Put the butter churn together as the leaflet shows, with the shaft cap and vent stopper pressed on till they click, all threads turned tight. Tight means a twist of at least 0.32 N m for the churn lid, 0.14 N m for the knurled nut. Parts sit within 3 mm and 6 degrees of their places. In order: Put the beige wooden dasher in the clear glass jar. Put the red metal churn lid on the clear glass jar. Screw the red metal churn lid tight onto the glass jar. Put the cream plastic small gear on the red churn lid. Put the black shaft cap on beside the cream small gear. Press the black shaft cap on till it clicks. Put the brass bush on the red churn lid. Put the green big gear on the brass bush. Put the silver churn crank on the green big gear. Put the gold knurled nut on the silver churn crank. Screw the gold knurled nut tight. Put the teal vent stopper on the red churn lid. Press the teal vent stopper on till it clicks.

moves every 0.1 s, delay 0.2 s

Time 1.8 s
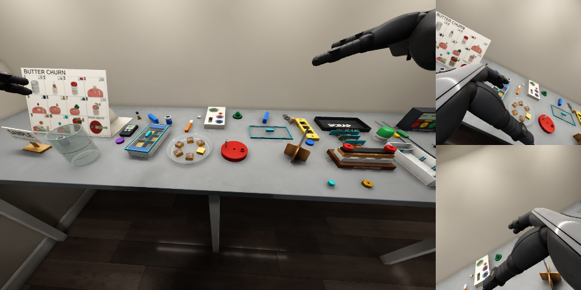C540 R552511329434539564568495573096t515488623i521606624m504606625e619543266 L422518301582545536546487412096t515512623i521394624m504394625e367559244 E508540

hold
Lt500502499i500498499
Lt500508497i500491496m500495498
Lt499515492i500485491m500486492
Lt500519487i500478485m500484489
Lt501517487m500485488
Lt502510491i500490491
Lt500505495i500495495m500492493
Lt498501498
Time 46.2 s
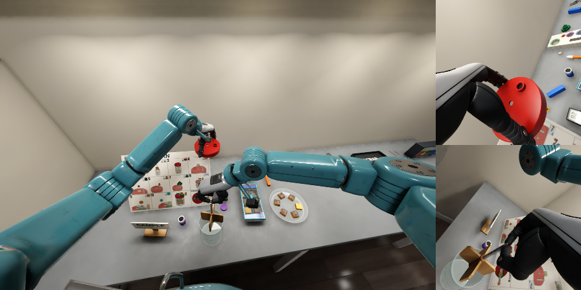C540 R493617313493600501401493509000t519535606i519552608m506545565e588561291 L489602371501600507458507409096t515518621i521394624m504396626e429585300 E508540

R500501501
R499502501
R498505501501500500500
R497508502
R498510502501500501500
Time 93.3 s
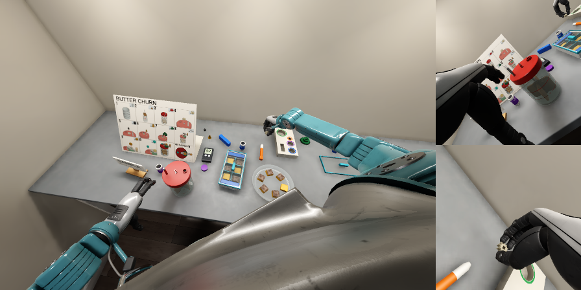C551 R565643389499600506482494598014t516532624i523562625m506560625e604576301 L439629288503593537493537407096t516525616i521381616m504381617e394590188 E473551

R455472488509473502500
R455472489509473502500
R456472489509473502500
R456472489508473502500
R456472490508473502500
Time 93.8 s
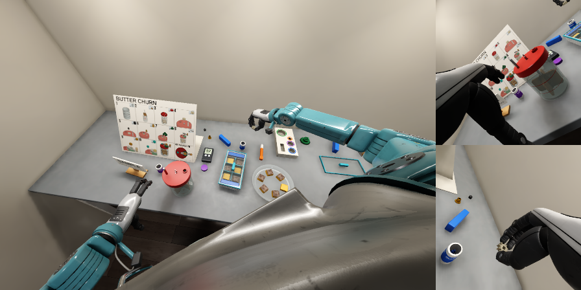C551 R541628384489597520439478576014t515531624i523561625m506560625e607569303 L438630289501593538498538407096t516525616i521381616m504381617e396592187 E473551

R456473490509473502500
R456473489509473503500
R457475486508473502500
R458478483506473500500
R460485477504473497500
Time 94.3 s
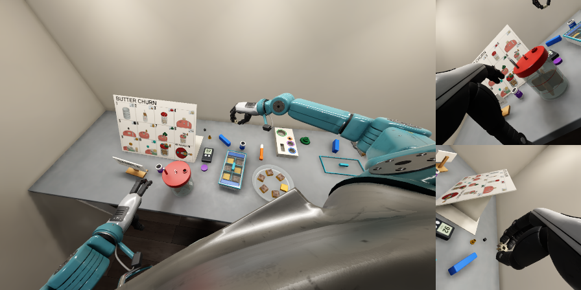C551 R518613378474593526412466534014t515531624i523561625m506560625e601569310 L438630289501593537498537407096t516525616i521381616m504381617e396592187 E473551

R463491472503473495500
R464496467501473493500
R465498463500474491500
R465499462499474490500
R465500462499474490500e463499518
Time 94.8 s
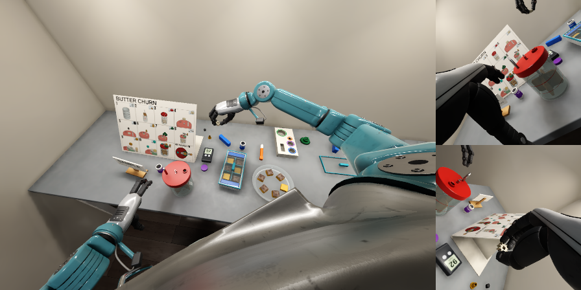C551 R497607363471594517405473485014t515531624i523561625m506560625e587573318 L438630289501593537498537407096t516525616i521381616m504381617e396592187 E473551

R465500462500473491500
R465499462500473491500
R465500462499474491500
R465500462499474490500
R465500462500474490500
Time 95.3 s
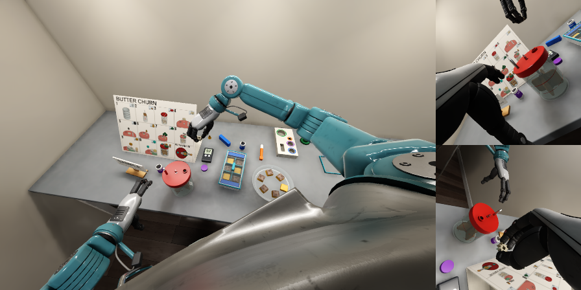C551 R478607341483598505421489440014t515531624i523561625m506560625e564573326 L438631289501593537498537407096t516525616i521381616m504381617e396592187 E473551

R466501463500475491500 L500500500
R471506468500479493500
R477510475500483495500
R486515484500489496500
R493517492499495498500
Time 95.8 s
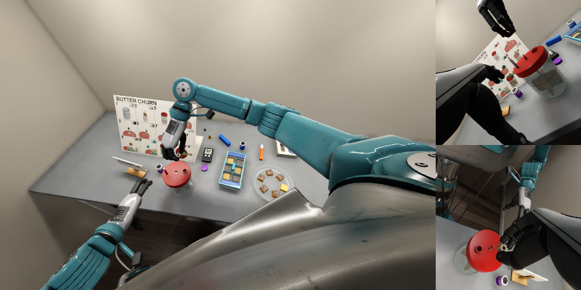C551 R462609322497600501453499412014t515531624i523561625m506560625e536570326 L438631289501593537498537407096t516525616i521381616m504381617e396592187 E473551

R497515497
R499510500500500500500
R500505500
hold
hold
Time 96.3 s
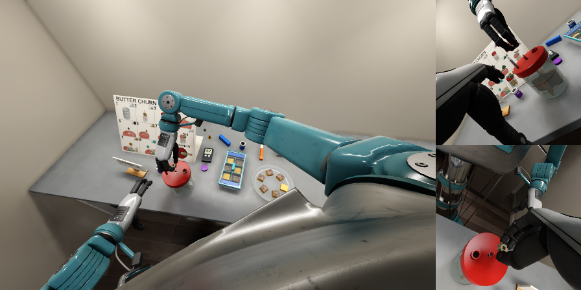C551 R459616319501600500460500408014t515531624i523561625m506560625e532572324 L438631289501593537498537407096t516525616i521381616m504381617e396592187 E473551

hold
R500502500
R500505500500499501500
R499509500
R499512500499499501500
R499513500
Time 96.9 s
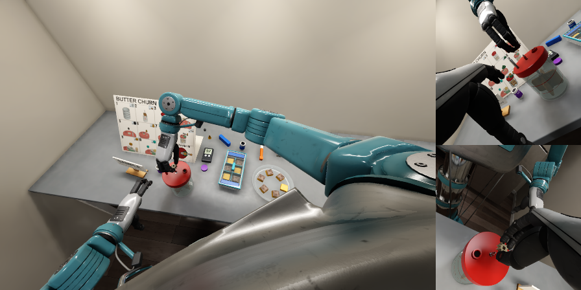C551 R459618319500600500461500408014t515531624i523561625m506560625e532573324 L438631289501593537498537407096t516525616i521381616m504381617e396592187 E473551

R500513500500499501500
R500511501
R500508501
R500505500
R500504499
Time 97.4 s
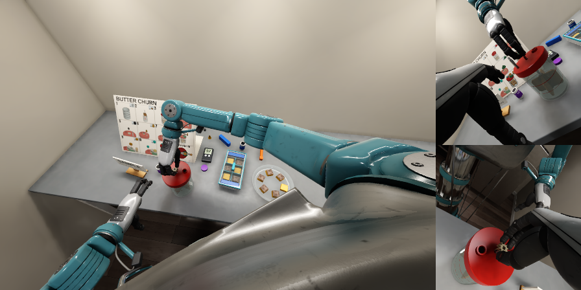C551 R458624319499600499462499408014t515531624i523561625m506560625e532575322 L438631289501593537498537407096t516525616i521381616m504381617e396592187 E473551

R500502500
hold
hold
hold
R500501500
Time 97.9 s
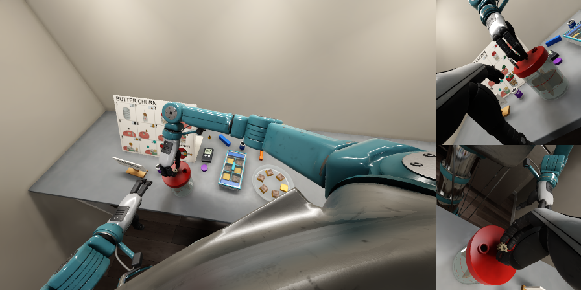C551 R458625319498600499462499408014t515531624i523561625m506560625e532576322 L438631289501593537498538407096t516525616i521381616m504381617e396592187 E473551

R500503500
R500504500
R500503500
R500502500
hold
hold
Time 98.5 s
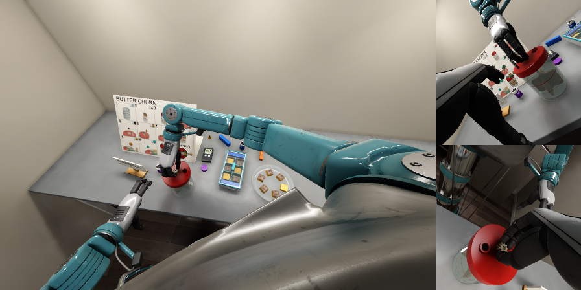C551 R458627319498600499462499408014t515531624i523561625m506560625e531576322 L438631289501593537498538407096t516525616i521381616m504381617e396592187 E473551

Rt499508498i500496499m500494498 L498500505500499500500
Rt500503499i500499499m500498499 L495500511500498500500
Rt500499500i500501500m500501500 L491500520501497500500
R500500500t500499500i500502500 L487500527502497500500
R500497500t500499500i500502500m500502500 L486500530502496500500
R500493500t500498500i500503500m500503500e502495504 L486500529502496499500e500505522
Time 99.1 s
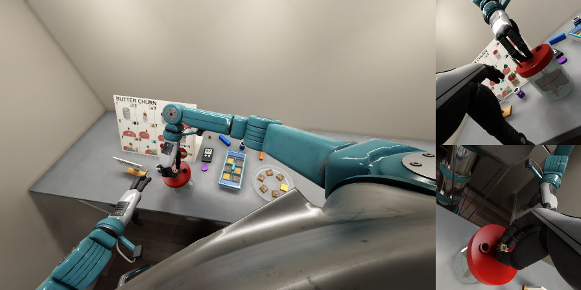C551 R458627319498600499462499408017t515530624i524562625m506561625e531576322 L435631295499592538501538408096t516525616i521381616m504381617e397594192 E473551

R500485500t500494500i499506500m500508500 L489500522501497500500
R501479501t500497500i500503501m500505500 L493500514501498500500
R502474501500501501500t500497500i500503501m500505500 L497500506
R504472503500503501500
R511475510499507503500i500501500m501502500
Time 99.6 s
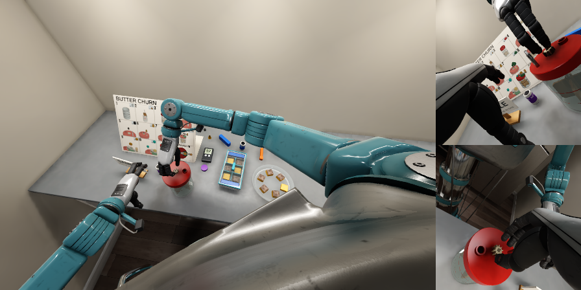C551 R459619319498600500462499408027t515525624i524568625m506567625e533572324 L429631306498591540506541409096t516525616i521381616m504381617e397596200 E473551

R519482518499511505500m501500500
R529490526499517507500
R535496531499521509500
R539499535500523510500
R540500536500524510500i500499500e561503491
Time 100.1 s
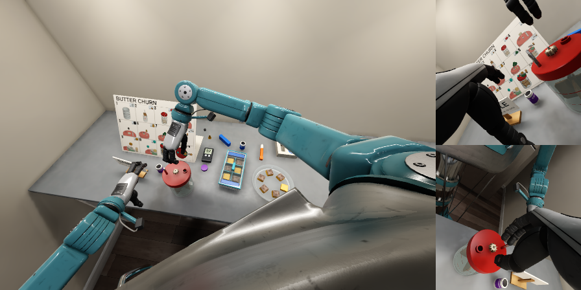C551 R468609328489599500443494418029t515525624i524569625m507569625e553573327 L429631307498591541506541409096t516525616i521381616m504381617e397596200 E473551

R540501536499525511500t500501500e559500487
R540501536499525511500
R541501536500524510500
R540502536500524509500
R539505536498524506500
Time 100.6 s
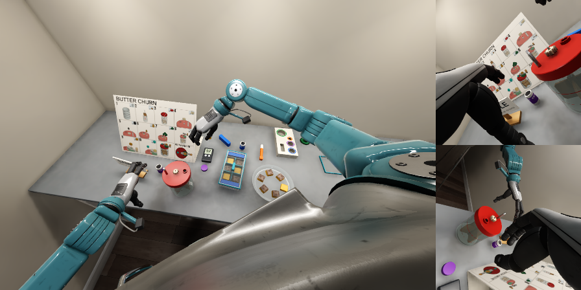C551 R489609348471595508416479451028t515525624i524568625m507569625e583574320 L429631307498591541506541409096t516525616i521381616m504381617e397596200 E473551

R538507536497524503500
R537510536495524500500
R536513535494524497500
R535515535493524494500
R535515536492523493500
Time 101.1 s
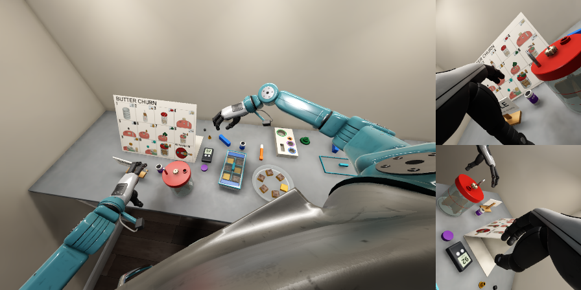C551 R510613368471594516404472494028t515526624i524568625m507569625e596571313 L429631307498591541506541409096t516525616i521381616m504381617e397596200 E473551

R535515536492523493500
R535516536492524493500e497494506
R536516536492524493500e493495509
R536515536492523494500e489497510
R532514532493521494500
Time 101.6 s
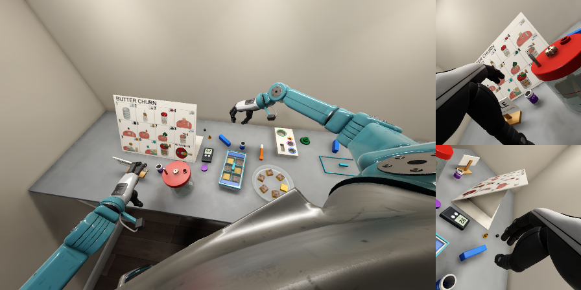C551 R529621387489599510409486539028t515526624i524568625m507569625e594569316 L429631307498591541506541409096t516525616i521381616m504381617e397596200 E473551

R526512527494518495500
R519509520496512496500
R512506513498508497500
hold
R501501501500501499500 L500500500
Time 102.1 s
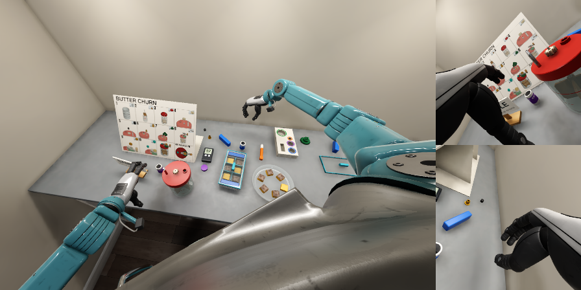C551 R544627401499600500425499567028t515526624i524568625m507569625e587568321 L429630307498591541506541409096t516525616i521381616m504381617e397596200 E473551

R500500500
hold
hold
R500499500 L500499500
Re503502500 Le498503501
R500499500e505505500 Le496507502
